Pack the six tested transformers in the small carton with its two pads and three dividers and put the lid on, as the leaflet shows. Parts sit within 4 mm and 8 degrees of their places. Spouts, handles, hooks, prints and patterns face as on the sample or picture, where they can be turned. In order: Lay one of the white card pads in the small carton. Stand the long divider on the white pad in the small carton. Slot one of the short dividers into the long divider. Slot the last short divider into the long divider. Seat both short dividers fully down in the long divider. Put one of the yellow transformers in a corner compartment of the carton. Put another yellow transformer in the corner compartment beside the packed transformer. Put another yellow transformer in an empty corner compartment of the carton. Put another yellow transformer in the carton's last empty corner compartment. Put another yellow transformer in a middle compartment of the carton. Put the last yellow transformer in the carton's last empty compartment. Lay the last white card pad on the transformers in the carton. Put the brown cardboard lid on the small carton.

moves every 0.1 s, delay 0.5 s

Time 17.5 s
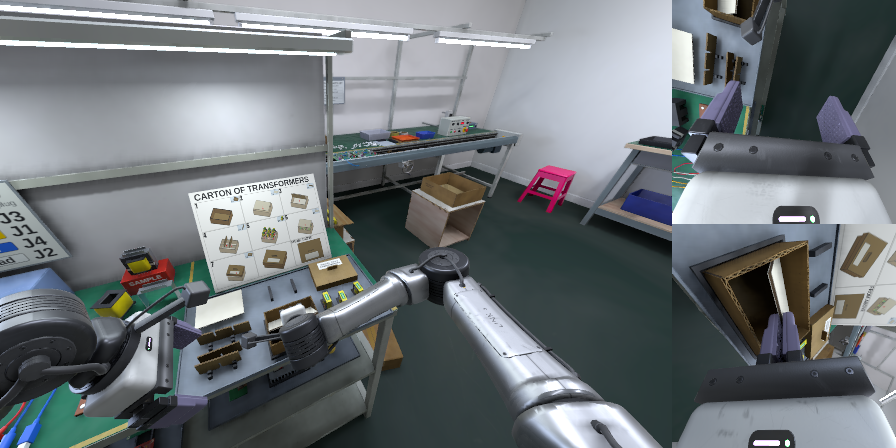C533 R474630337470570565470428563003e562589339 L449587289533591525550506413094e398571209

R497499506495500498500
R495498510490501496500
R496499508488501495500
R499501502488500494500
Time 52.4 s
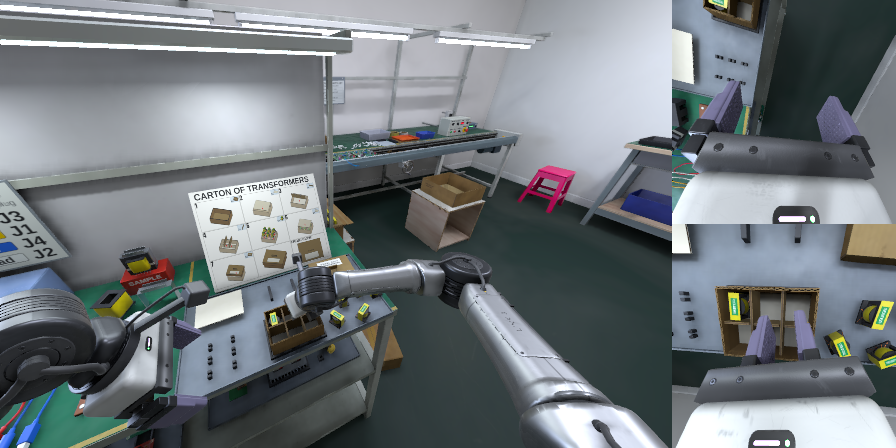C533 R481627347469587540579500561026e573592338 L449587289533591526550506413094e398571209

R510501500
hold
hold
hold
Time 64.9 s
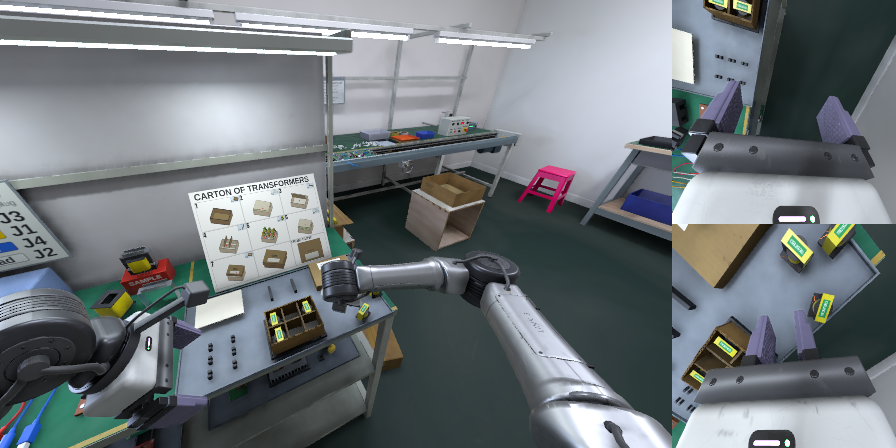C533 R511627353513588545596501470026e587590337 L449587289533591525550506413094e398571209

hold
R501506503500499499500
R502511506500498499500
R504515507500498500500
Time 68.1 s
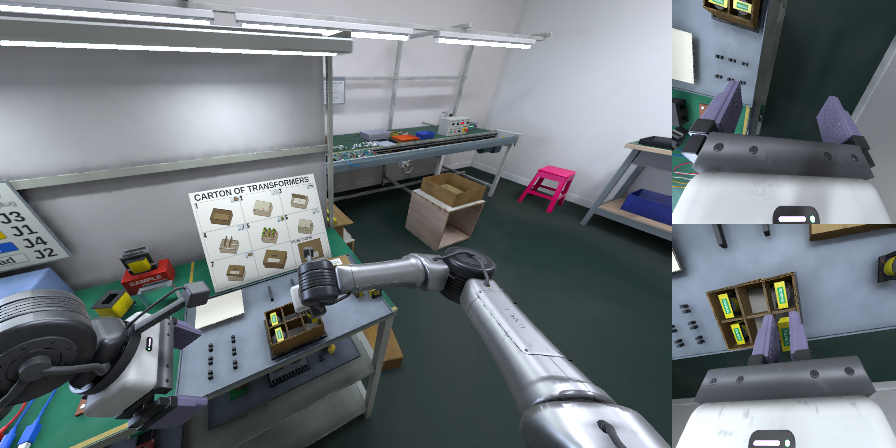C533 R485621345482589542592499540015e574588339 L449588289533591525550506413094e398571209

R500513500
R500518500
R500519500
R500517500
R501514500
R500509500
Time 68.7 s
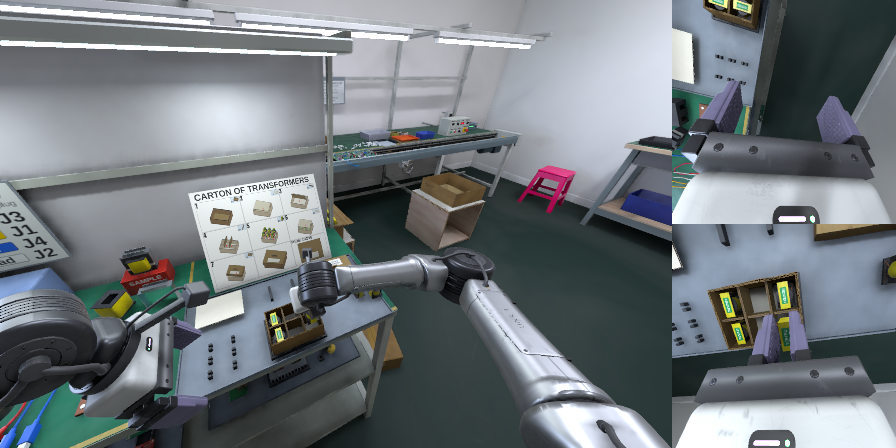C533 R484622344481589542591500541015e573589339 L449588289533591525550506413094e398571209

R500505500
R500502500
hold
hold
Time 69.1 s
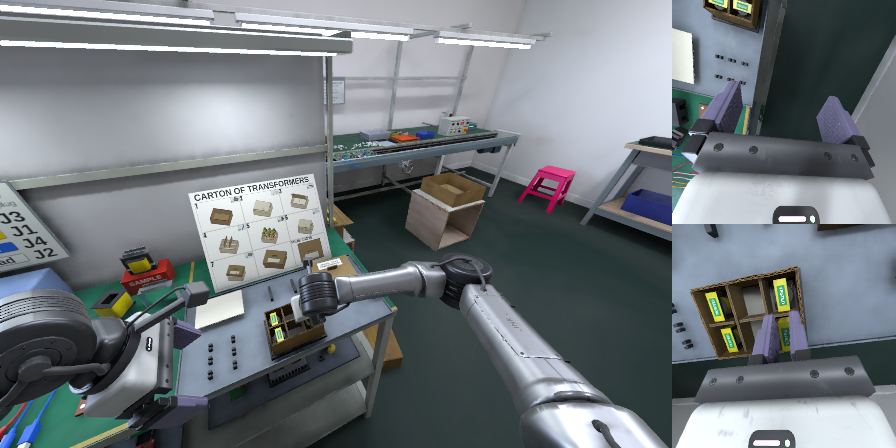C533 R484630344481589542591500541015e574593338 L449588289533591525550506413094e398571209

hold
R500500500500500500503
hold
R499497500
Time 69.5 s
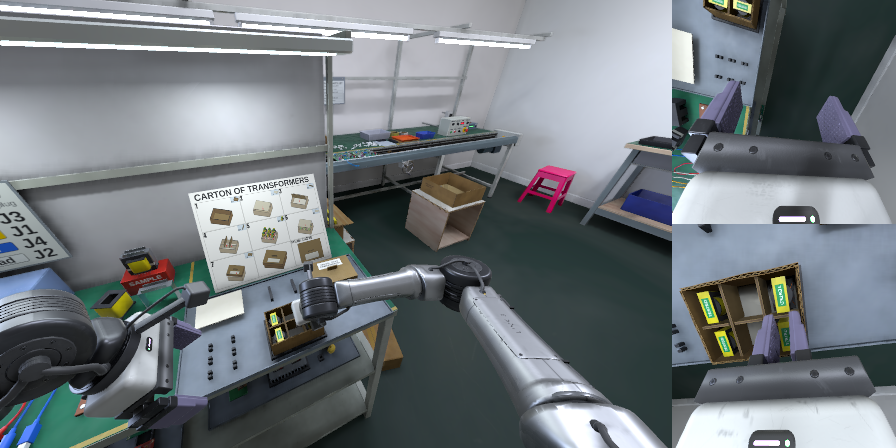C533 R484633344481589542591500541015e574594338 L449588289533591525550506413094e398571209

R499491500
R504487503
R513487511500499500500
R525491519500499500511
R534495526501499501500
R539499529502499501500e543488493
R540501530502499501500
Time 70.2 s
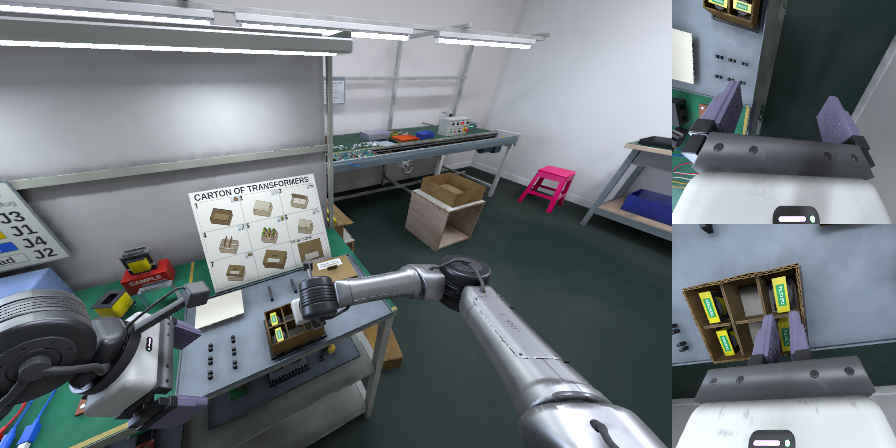C533 R484631344481589542591500541015e574593338 L449588289533591525550506413094e398571209

R540501530502498501500
R540502530
R537502527501499500500
R531502523501499501500
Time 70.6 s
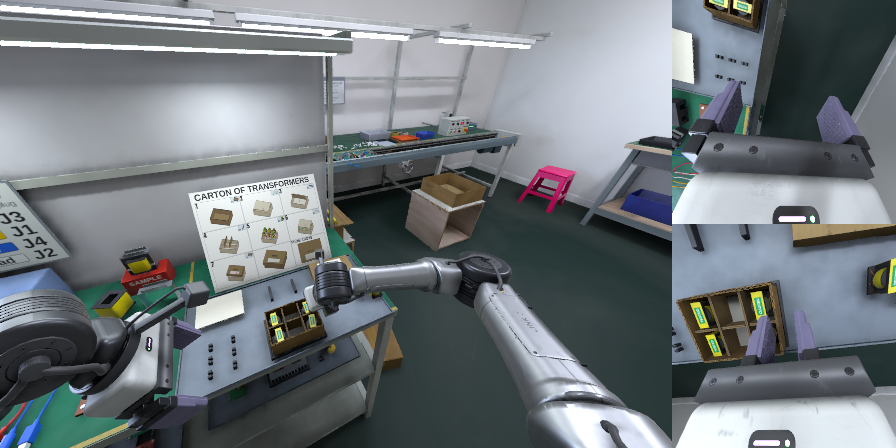C533 R494627352480588542591500542026e584590337 L449588289533591526550507413094e398571209

R521502516501499501500
R512501509
R505500504
hold
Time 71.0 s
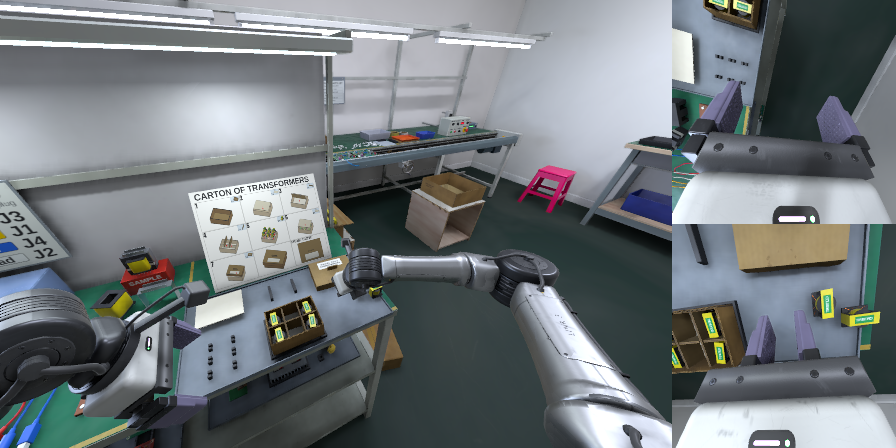C533 R511628365478587544590500544026e602585333 L449587289533591526550507413094e398571209

hold
hold
R498504502
R496510505501499500500
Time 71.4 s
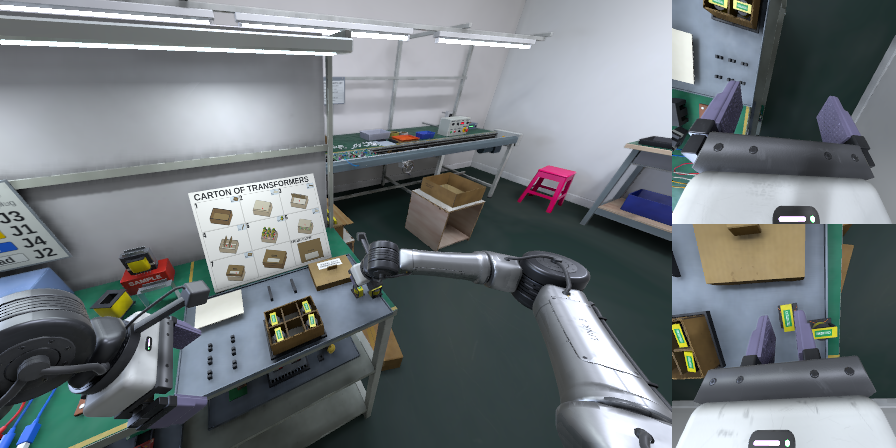C533 R520628372477586545589500545026e610583329 L449587289533591526550506413094e398571209

R495515507
R496516509
R497512507
R498507504
hold
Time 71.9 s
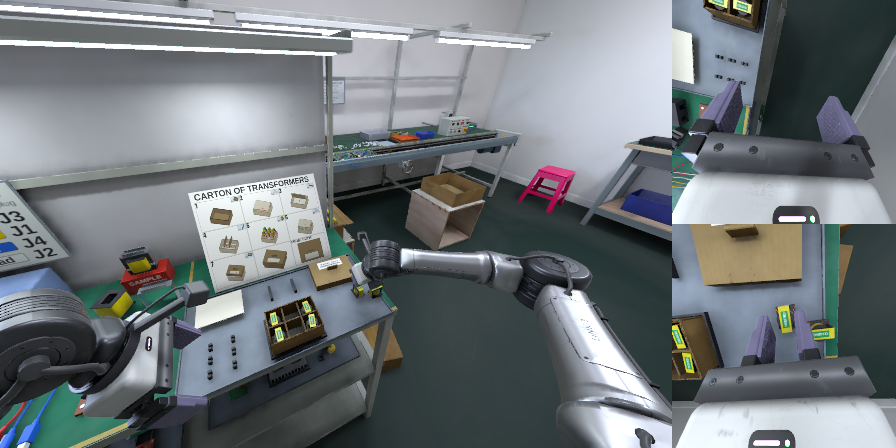C533 R521629373477586545589500545026e610583329 L449587289533591525550506413094e398571209

hold
R500500500500500500487
hold
hold
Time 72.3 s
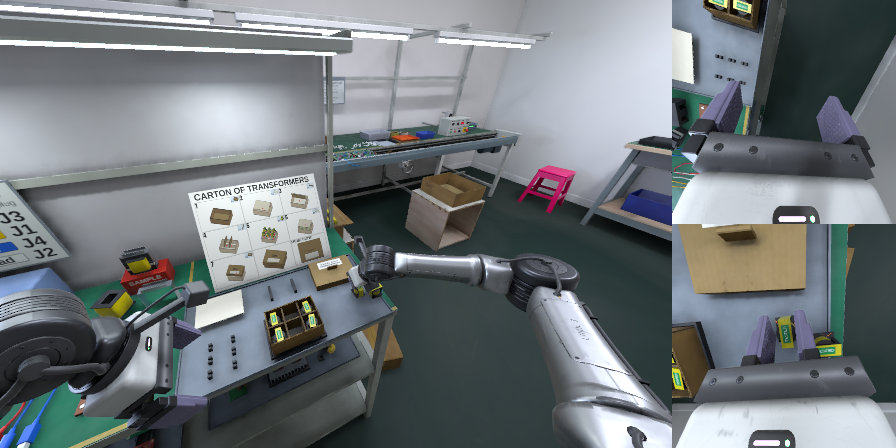C533 R519635376476586545589500546026e607586330 L449587289533591525550506413094e398571209

hold
R500498500
R500493500
R499486499
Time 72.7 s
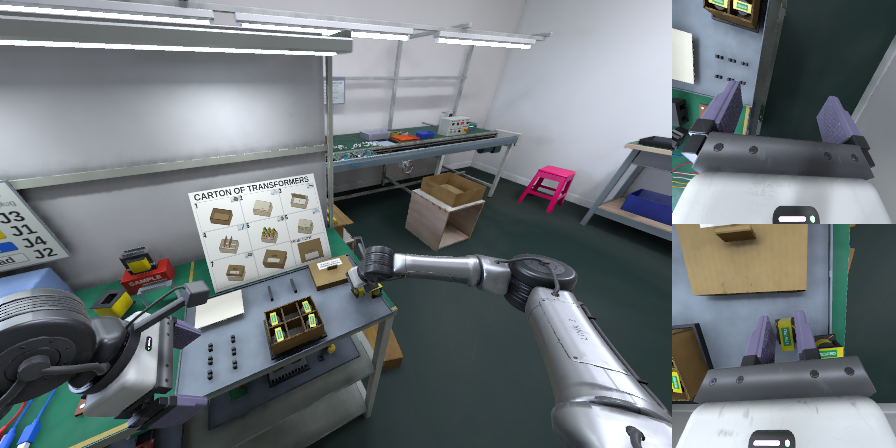C533 R519635376476586545589500546026e607586330 L449587289533591525550506413094e398571209

R493479496
R485475493
R472476486500501500500e478497510
R461481481e468500513
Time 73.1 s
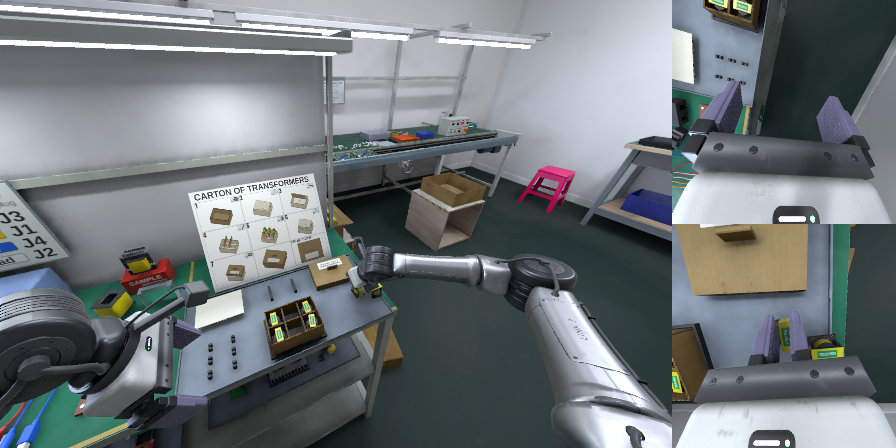C533 R519635376476586545589500546015e607586330 L449587289533591525550506413094e398571209

R455485478500501500500e460502514
R454489477500502500500
R454492477
R453494477500501500500
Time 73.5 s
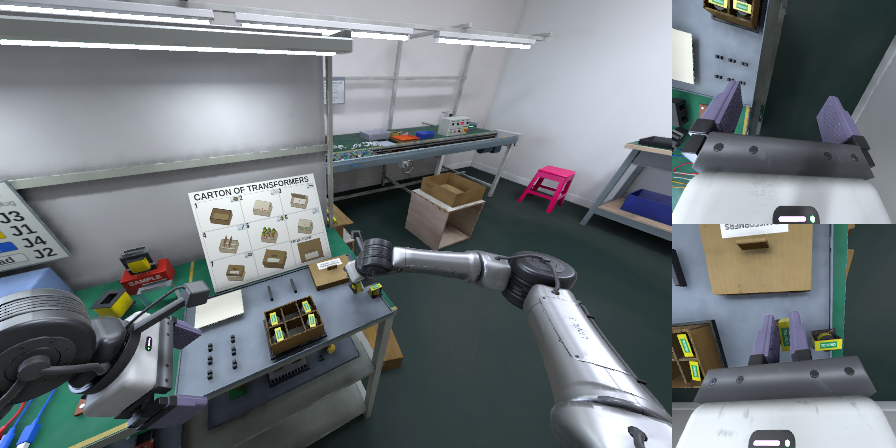C533 R516627374476586545589500546015e605585331 L449587289533591525550506413094e398571209

R454497477500501500500
R455500477500501500500
R461503480500501500500
R470504485500501500500e468501500
